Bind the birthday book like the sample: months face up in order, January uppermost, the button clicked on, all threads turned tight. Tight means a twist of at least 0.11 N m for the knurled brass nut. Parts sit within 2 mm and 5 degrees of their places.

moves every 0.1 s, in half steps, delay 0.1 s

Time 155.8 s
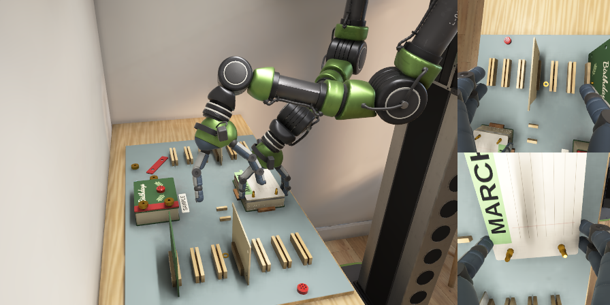C529 R525655473499600504598500522106t500439645i512563647m488563647e591577543 L501617422527587459404520478120t500569646i512432647m488432647e589573444

R502500500t500497500i500503500m500503500
Rt500496500i500504500m500504500
R502496500t500493500i500505500m500505500
R502474500i500502500m500502500
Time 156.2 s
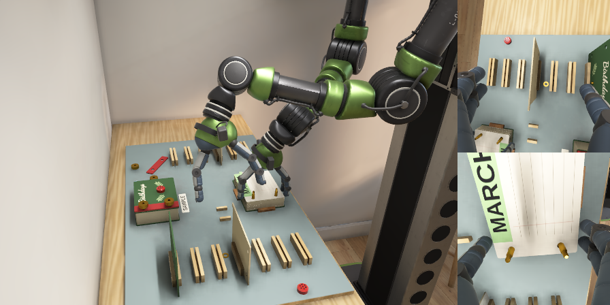C529 R525655473499600504598500522114t500435645i512567647m488567646e591577543 L501617422527587459404519478120t500569646i512432647m488432647e589573444

R501448504t500505500i500495500m500495500 L504500503
R496422514502500500500t500512500i500488500m500488500 L507500507502500502500
R490410529506500501500t500512500i500488500m500488500 L510502516503500505500
R476422555512500502500t500511500i500489500m500488500 L513504524505500507500
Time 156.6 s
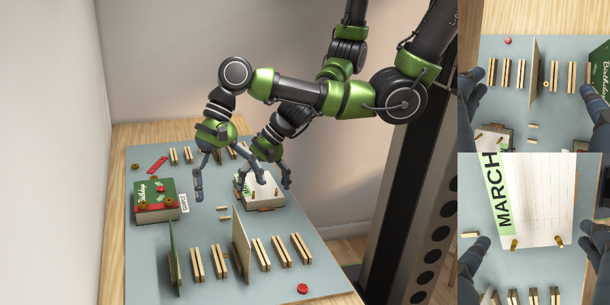C529 R525646474498600505598500522104t500440646i512560647m488560647e593578546 L502618423527587459404519478120t500569646i512432647m488432647e591573444

R464440580516500504500t500512500i500488500m500488500 L516506531507500507500
R455458596519500505500t500512500i500488500m500488500 L521508537509500509500
R452464602519500505500t500512500i500488500m500488500 L522510542508500511500
R452466602521500505500t500512500i500488500m500488500 L527512549510500514500
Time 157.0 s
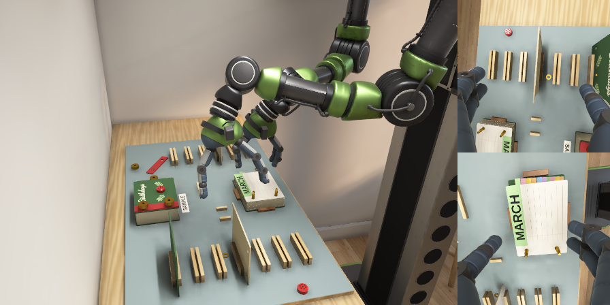C529 R518635488497599514598500522076t500453646i512547647m488547647e595578549 L504619428522590463403515479120t500569646i512432647m488432647e596575445

R452470604521500505500t500512500i500488500m500488500 L528512555512500514500
R452474604521500505500t500512500i500488500m500488500 L533514562514500516500
R450478604521500507500t500507500i500493500m500493500 L535518566516498516500
R452484604523500507500t500505499i500496499 L538520572517498519500
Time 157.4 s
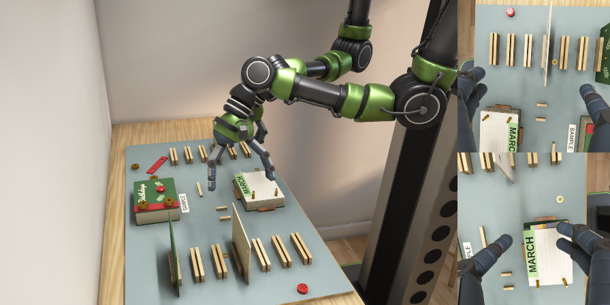C529 R510630507494596526598500522049t500467646i512533647m488533647e597578551 L509622438514594470402508480120t500569646i512432647m488432647e605576445

R452488604523500507500t500503500i500497500m500497500 L541520579517500521500
R452494606525500506500t500504499 L544522585519500523500
R450498606525500506500t500509498i500493499m500493499 L547524592521500523500
R450500604523500507500t500501500i500499500m500499500 L552526599522500526500
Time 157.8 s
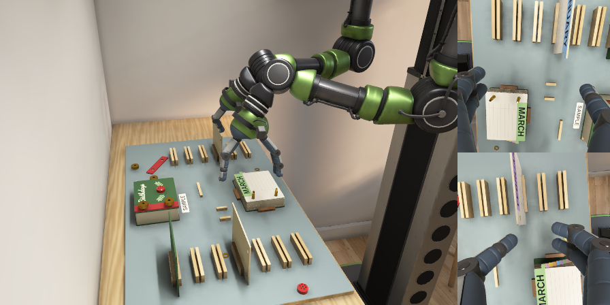C529 R501628526491592539598500522041t500472645i512530647m488530647e598578551 L516626453502598481402498480120t500569646i512432647m488432647e617578443

R453500598523500507500t500506499i500495499m500494499 L552528601524500526500
R461500587521500507500t500496501i500500501m500500501 L546524586521500523500
R467500572518500505500t500497501 L535518564516500516500
R476500555514500504500 L521510537509500509500
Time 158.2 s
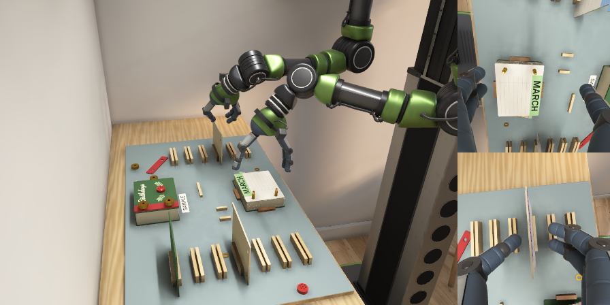C529 R493629544488585551598500522034t500475645i512526646m488526646e597578550 L525630469487599494403486479120t500569646i512432647m488432647e627577439

R482500538
R491500521506500503500
hold
hold
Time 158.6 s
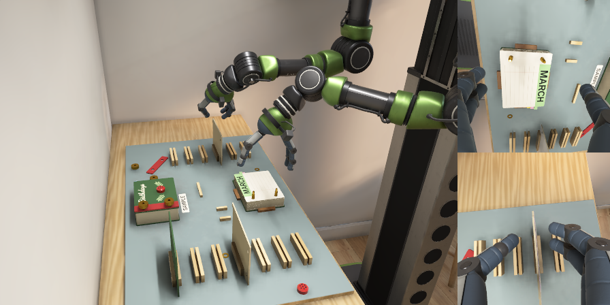C529 R490629550487582555598500522038t500472645i512527647m488527647e596578550 L526631473485599496404484478120t500569646i512432647m488432647e628577438

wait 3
R502498498
hold
R502498498
hold
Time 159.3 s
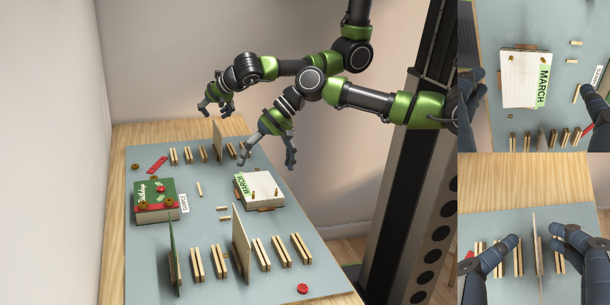C529 R490629550487582556598501522038t500472645i512527647m488527647e597578550 L526631473485599496404485478120t500569646i512432647m488432647e628577438

hold
R502516500498498498500t500505500i500494500m500494500
R502534500
R502550500t500505500i500494500m500494500
R502554500t500505500i500494500m500494500
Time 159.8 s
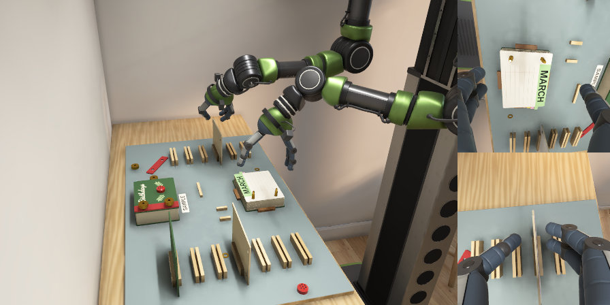C529 R490633550487583555597500523028t500477645i512522647m488522647e596578550 L526631473485599496404485478120t500569646i512432647m488432647e628577438

R504546501t500505500i500494500m500494500
R504534501t500505500i500494500m500494500
R504518501t500505500i500494499m500494499
Rt500505500i500494499m500494499
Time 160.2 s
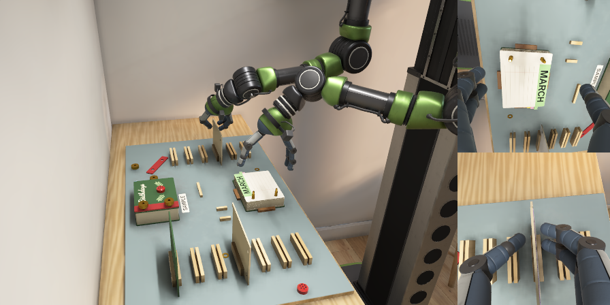C529 R490640550487583555597500523016t500482645i512515647m488515647e595578550 L526631473485599496404485478120t500569646i512432647m488432647e628577438

R502502498t500505500i500494500m500494500
Rt500505500m500495500
Rt500505500i500495500m500495500
R502498500t500505500i500495500m500494500
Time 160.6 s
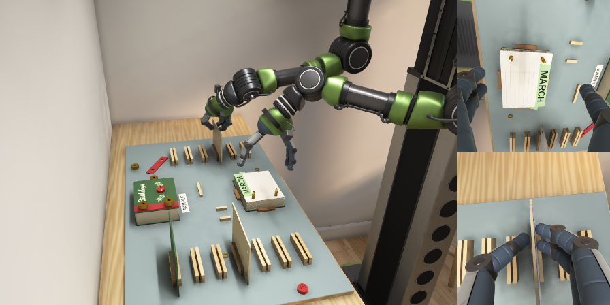C529 R490641550487583555597500523004t500488646i512510647m488509647e595578550 L526631473485599496404485478120t500569646i512432647m488432647e628577438

Rt500505500i500494500m500495500
Rt500501500i500499500m500499500
Rt500507496i500495497m500495497
R502498500t500514492i500490494m500489494
R502492500t500519489i500486492m500485492
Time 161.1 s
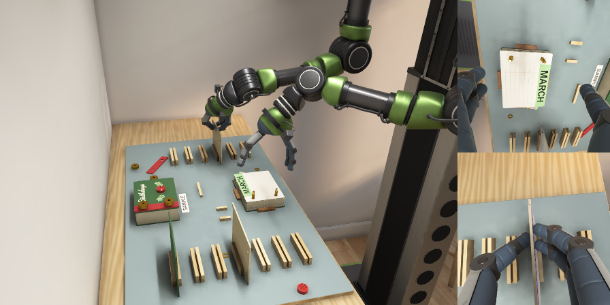C529 R490641550487583555597500523000t500491645i512507647m488507647e595578550 L526631473485599496404485478120t500569646i512432647m488432647e628577438

R502482500t500517491m500486493
R502466500i500487494
R502452498
R503432494
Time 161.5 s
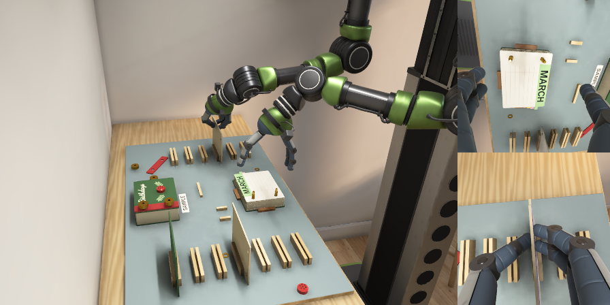C529 R490637550487583555597500523000t500492644i512506646m488506646e596578550 L526631473485599496404485478120t500569646i512432647m488432647e628577438

R504416486
R508402473
R512396459 L502498500
R514394449 L500496502501500504500
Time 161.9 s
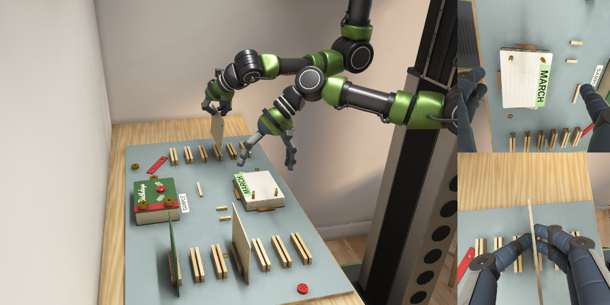C529 R491622547487583555597500523000t500492644i512506646m488506646e596578550 L526631473485599496404485478120t500569646i512432647m488432647e628577438

R514398445501500496500 L495492507501500506500
R511424443504502484500 L492488511501502510500
R507456442510506473500 L487484516500502514500
R502486446513508466500 L483482520499502518500
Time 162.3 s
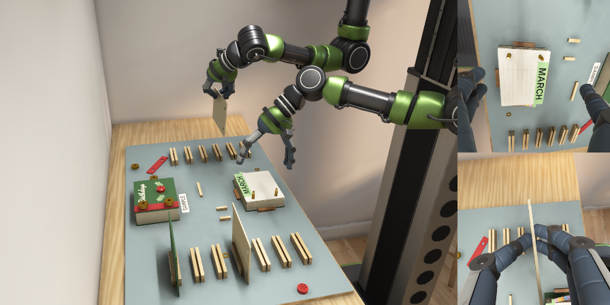C529 R493607537491583556597495523000t500492644i512506646m488506646e589577546 L525630474481598497404481479120t500569646i512432647m488432647e628577438

R499502449514508462500 L480478523499502520500
R499510451512508461500 L478474527500502524500
R499512451512508461500 L475470533500502528500
R501514454512506461500 L472468536499502532500
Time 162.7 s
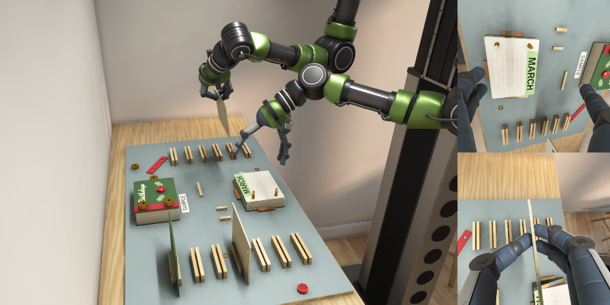C529 R493607528513577562594471516000t500492644i512506646m488506646e574575538 L521626478468595497407468480120t500569646i512432647m488432647e628577437

R501514454514506460500 L468464540499502536500
R501514454514506460500 L463460543500504538500
R499514453512508461500 L463458547500504540500
R499514453512508461500 L468464542501504536500
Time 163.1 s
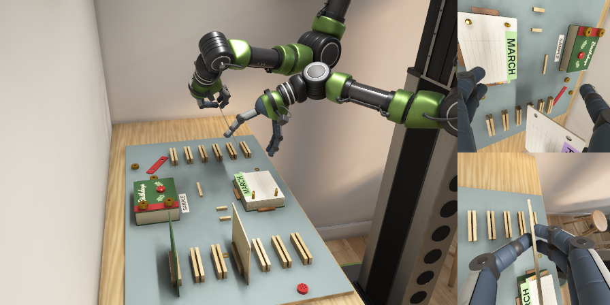C529 R493610520533566567585448509000t500492644i512507646m488506646e561569528 L514619485449586498416449481120t500569646i512432647m488432647e626577438

R499514453512508461500 L475472533500504528500
R501514454512508461500 L485484520500502516500
R501514456512508463500 L495492509
R501512464511506469500
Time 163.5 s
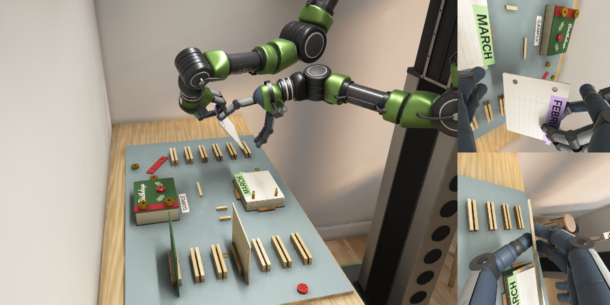C529 R492612512551551570570428501000t500492644i512507646m488506646e547558518 L509615491436577499425437482120t500569646i512432647m488432647e624578439

R502508474507504479500
R504502486504502488500
hold
Rt500515492i500486493m500485492
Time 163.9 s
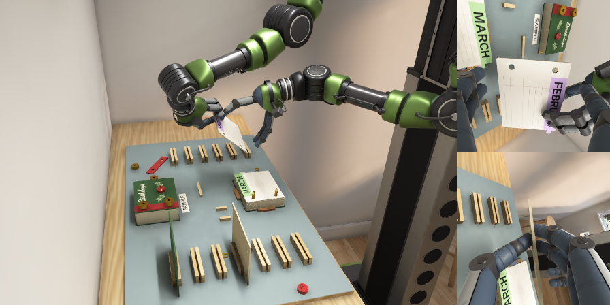C529 R492613507559540570560420496000t500492644i512507646m488506646e539549512 L509615491436577499425437482120t500569646i512432647m488432647e624578439

hold
hold
hold
hold
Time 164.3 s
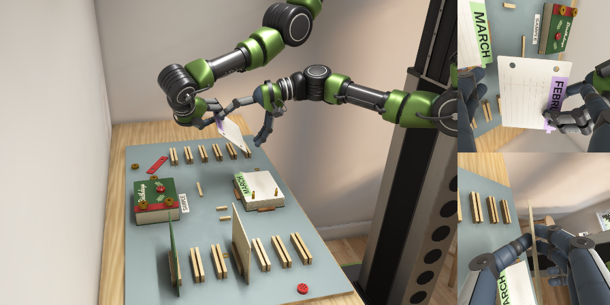C529 R493613507559540570560420496000t500492644i512506646m488506646e539549513 L509615491436577499425437482120t500569646i512432647m488432647e624578439

R502500502
L500500500
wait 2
L502498500
hold
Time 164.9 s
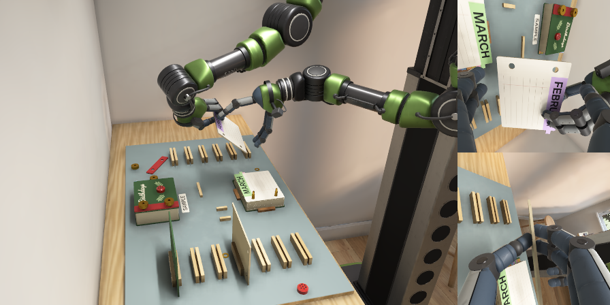C529 R492613507559541570560420496000t500492644i512506646m488506646e539549513 L509615491436577499425437482120t500569646i512432647m488432647e624578439

hold
L492512501501500504500
L481526503501498506500
L475534502501498506500
L475530502
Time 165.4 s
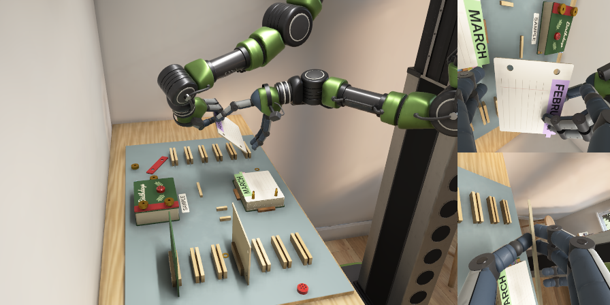C529 R492613507559541570560420496000t500492644i512506646m488506646e539549513 L506618491434575499427435481120t500569646i512432647m488432647e622578440

L482520501
L490512501t500496500i500504500m500504500
Lt500489500i500511500m500511500
L500502500t500496501i500503501m500503501
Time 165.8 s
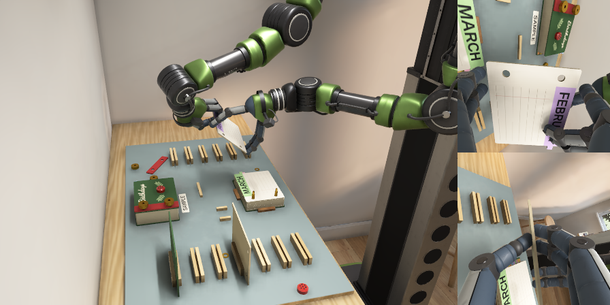C529 R492613507559541570560420496000t500492644i512506646m488506646e539549513 L503621491433575499427434481111t500565646i512436647m488436647e621578442

Lt500499500i500501500m500501500
Lt500497501i500503501m500503501
Lt500489501i500509501m500509501
Lt500483501i500514501m500513501
Lt500483501m500513501
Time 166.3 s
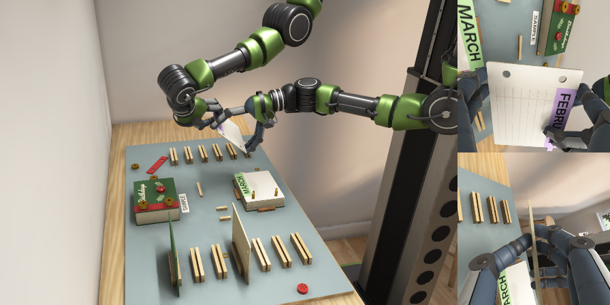C529 R492613507559541570560420496000t500492644i512506646m488506646e539549513 L503622491433575499427434481105t500561646i512439647m488439647e620578442

Li500513501m500513501
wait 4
Rt500515493
hold
hold
R502496502t500508497i500493497m500492497
Rt500500499i500499500m500499500
Rt500499500i500502500m500501500
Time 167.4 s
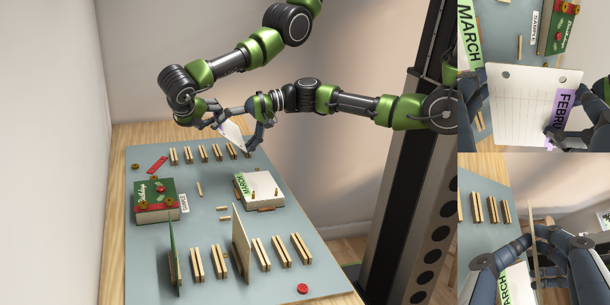C529 R492613507559541570560420496000t500491644i512507646m488506646e539549513 L503622491433575499427434481104t500561646i512440647m488440647e620578442

R502496500t500498500i500503500m500503500 L504500501
R496492499t500497500i500504500m500504500 L512506504
R490488499t500494500i500506500m500507500 L521514505
R486484496t500494500 L528522504501500496500
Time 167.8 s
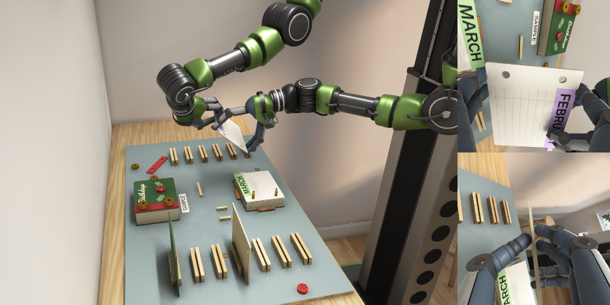C529 R491612507559540570560420496006t500487645i512511646m488511646e538548512 L505623491433575498427434481104t500561646i512440647m488440647e621578442

R486484496t500497501i500504500 L533528497499500490500
R486486498497498506500t500499501 L535532485501500478500
R484490500494496513500t500495501i500506500m500506500 L534534473501498468500
R486498502490494525500t500487500i500514500m500513500 L533534467502498462500
